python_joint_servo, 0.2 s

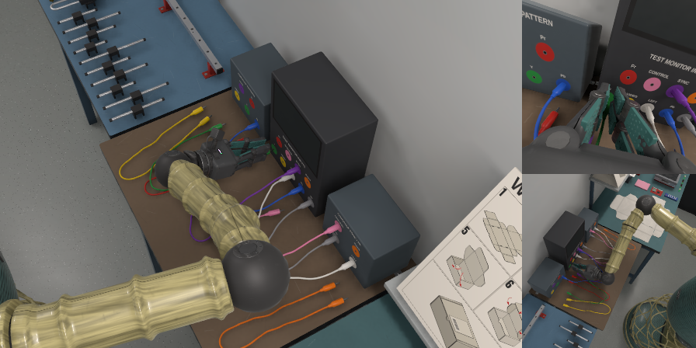R joints 96 18 58 111 11 83 120, 811 56 66, 95 -1 -31, -1 -100 0, 11. Torso joints 615. Camera 367 -743 1333, 27 48 -83, 87 -49 0
arm.servo_j([1.683, 0.322, 1.013, 1.940, 0.201, 1.457, 2.089])
arm.gripper.move(0.011)
torso.move(0.615)

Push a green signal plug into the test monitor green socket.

arm.servo_j([1.681, 0.321, 1.013, 1.915, 0.195, 1.437, 2.087])
arm.gripper.move(0.000)
